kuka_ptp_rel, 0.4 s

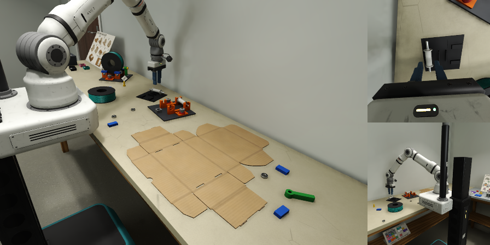R joints -24 52 85 0 43 92, 626 250 895, 0 1 -100, -93 -36 0, 30. Torso joints 571. Base. Camera -55 -822 1294, 57 68 -46, 78 -62 5

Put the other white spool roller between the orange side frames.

PTP_REL {A1 0.01, A2 2.81, A3 -0.69, A4 0.03, A5 -2.12, A6 -0.54}
GRIP(23.8)
